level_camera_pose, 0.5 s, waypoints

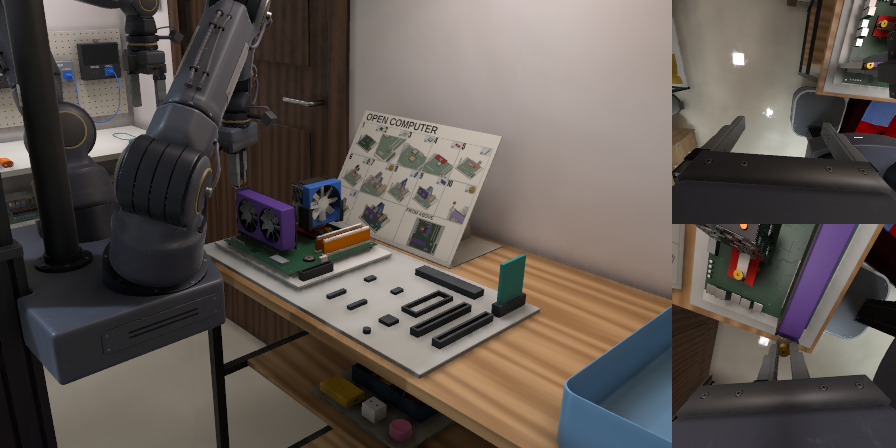R -218 395 1376, -1 100 0, -37 0 -93, 16. L -425 243 1453, 0 100 0, 67 0 -74, 110. Base. Camera 1315, 0 34 94, 100 0 0
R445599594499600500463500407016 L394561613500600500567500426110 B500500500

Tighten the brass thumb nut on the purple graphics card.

R446599594499600500460500409026
